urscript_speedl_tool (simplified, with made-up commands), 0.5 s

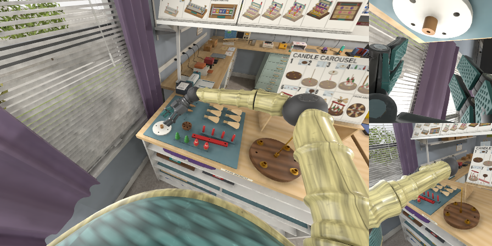R -117 559 574, -76 58 -29, 36 -1 -93, 70. Camera 660, 0 72 69, 100 0 0

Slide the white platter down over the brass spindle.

speedl(in_tool([-0.003, -0.024, 0.033, -0.02, -0.03, -0.01]), a=5)
rq_move(96)
